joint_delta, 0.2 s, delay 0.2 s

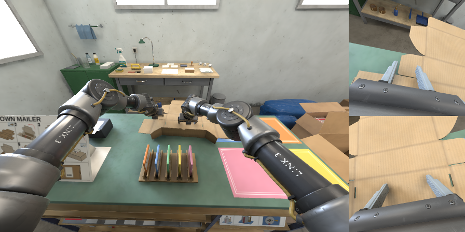R joints 90 -12 -125 36 -48 4 -35, 762 -15 18, 51 4 -86, 8 -100 0, 100. L joints 98 8 -145 59 -21 -4 -21, 809 198 31, 67 -5 -74, 1 -100 8, 48. Torso joints 713. Base. Head 6 38. Camera 129 8 562, 79 8 -61, 10 -99 0

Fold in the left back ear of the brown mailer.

R471477479433506540481501 L463500550455478503453500 T496
